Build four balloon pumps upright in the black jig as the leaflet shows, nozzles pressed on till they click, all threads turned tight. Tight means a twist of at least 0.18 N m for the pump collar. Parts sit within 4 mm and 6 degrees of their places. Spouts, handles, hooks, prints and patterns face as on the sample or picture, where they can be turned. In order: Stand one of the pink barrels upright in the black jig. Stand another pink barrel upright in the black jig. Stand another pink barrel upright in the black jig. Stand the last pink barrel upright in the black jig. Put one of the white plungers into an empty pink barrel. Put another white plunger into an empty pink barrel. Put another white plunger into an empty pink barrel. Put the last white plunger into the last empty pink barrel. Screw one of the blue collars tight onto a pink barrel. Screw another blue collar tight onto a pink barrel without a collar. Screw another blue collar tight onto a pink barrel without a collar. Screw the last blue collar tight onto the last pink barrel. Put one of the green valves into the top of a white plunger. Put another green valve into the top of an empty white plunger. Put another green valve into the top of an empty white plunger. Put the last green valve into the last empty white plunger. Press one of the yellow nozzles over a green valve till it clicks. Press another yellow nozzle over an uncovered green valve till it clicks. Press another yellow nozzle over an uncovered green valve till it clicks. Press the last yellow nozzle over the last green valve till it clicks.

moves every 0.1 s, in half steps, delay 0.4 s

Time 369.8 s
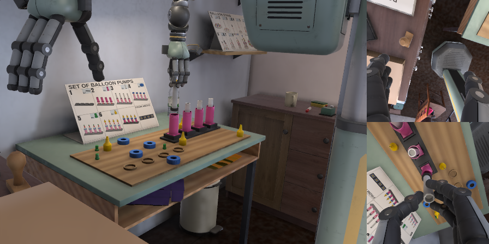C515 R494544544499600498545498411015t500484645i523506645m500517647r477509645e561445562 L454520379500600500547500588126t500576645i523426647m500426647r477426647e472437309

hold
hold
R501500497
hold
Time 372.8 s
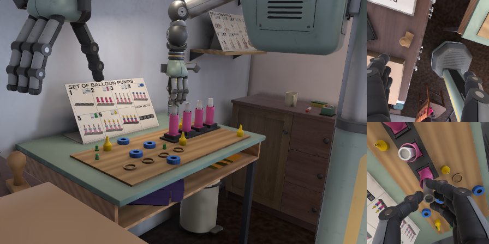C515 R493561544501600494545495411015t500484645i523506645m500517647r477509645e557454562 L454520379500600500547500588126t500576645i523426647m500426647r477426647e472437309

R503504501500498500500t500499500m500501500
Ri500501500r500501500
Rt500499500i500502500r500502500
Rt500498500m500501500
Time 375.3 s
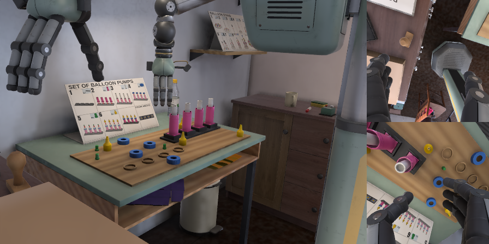C515 R482558529500600497505497400054t500463645i523535647m500535646r477535646e544453558 L454520379500600500547500588126t500576645i523426647m500426647r477426647e472437310

R492574488501512502500
R497556495501506502500e486532485
R501540497e490520489
R503520501
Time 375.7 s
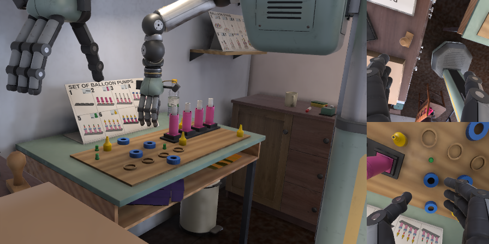C515 R475575520500600499478499402057t500462645i523536647m500536646r477536646e532464551 L454520378500600500547500588126t500576645i523426647m500426647r477426647e472437309

hold
hold
hold
hold
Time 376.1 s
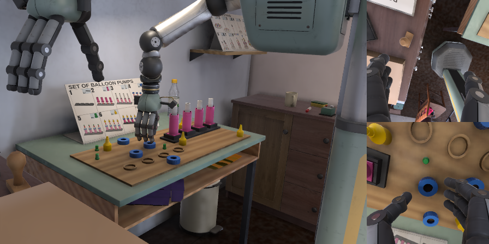C515 R474587519500600500474500403057t500462645i523537647m500536646r477536646e528472547 L454520378500600500547500588126t500576645i523426647m500426647r477426647e472437309

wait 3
R503506501
R503516501
R503522501
R501522502t500502500i500498500m500498500r500498500
R503518501t500505500i500495500m500495500r500495500
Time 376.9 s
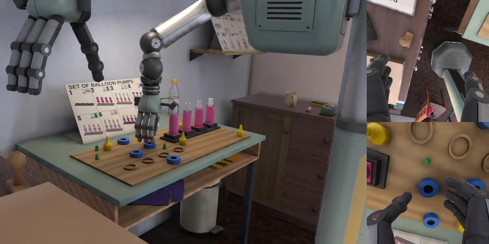C515 R474587519500600500474500403057t500462645i523537647m500536646r477536646e528473547 L454520378500600500547500588126t500576645i523426647m500426647r477426647e472437309

R503512501t500509500i500491500m500492500r500492500
R502506499t500511500i500489500m500489500r500489500
Rt500512500i500488500m500488500r500488500
Rt500512500i500488500m500488500r500488500
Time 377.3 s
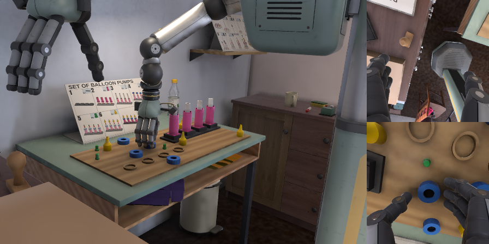C515 R474592519500600500474500403056t500462645i523536647m500536646r477536646e527475546 L454520379500600500547500588126t500576645i523426647m500426647r477426647e472437309

Rt500502500i500500499m500499500r500501500
R503500501t500506497i500501499m500496498r500502499
Rt500510496i500500499m500493497r500500499
Rt500511496m500492498r500497499
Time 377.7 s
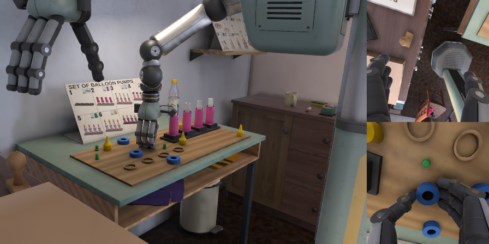C515 R474593519500600500474500403038t500472646i523522647m500527647r477522647e527476546 L454520378500600500547500588126t500576645i523426647m500426647r477426647e472437309

Rt500512497i500495499m500488498r500495499
hold
Rm500486497
Ri500497499m500485496r500498499
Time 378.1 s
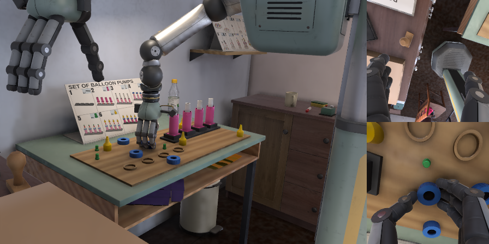C515 R474593519500600500474500403037t500474644i523522646m500529647r477523646e527476546 L454520379500600500547500588126t500576645i523426647m500426647r477426647e472437309

hold
R503496501
R503482501
R503462501
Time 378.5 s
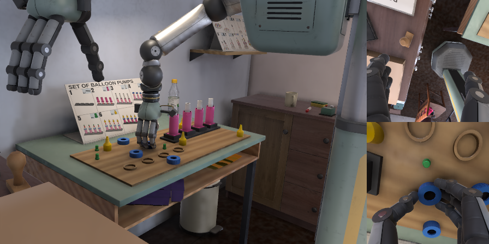C515 R474593519500600500474499403037t500475644i523520645m500530647r477519645e527476546 L454520379500600500547500588126t500576645i523426647m500426647r477426647e472437309

R504438504500496500500
R507418510500492500500e516446519
R515408517500488500500e522438522
R522408522500482500500
